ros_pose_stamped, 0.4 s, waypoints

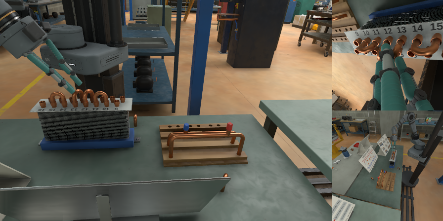R 336 284 220, -34 45 -83, 72 -45 -53, 24. Base. Camera 773 774 483, -80 -34 -49, -41 91 3
pose: {position: {x: 0.3365, y: 0.2837, z: 0.2203}, orientation: {x: -0.850, y: -0.438, z: 0.050, w: 0.288}}
gripper: {position: 0.0244}
base: {forward: 0.0000, left: 0.0000, turn_left: 0.000}

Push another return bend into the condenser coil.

pose: {position: {x: 0.3273, y: 0.4363, z: 0.2395}, orientation: {x: -0.850, y: -0.460, z: -0.042, w: 0.253}}
gripper: {position: 0.0363}
base: {forward: -0.0001, left: 0.0000, turn_left: 0.000}
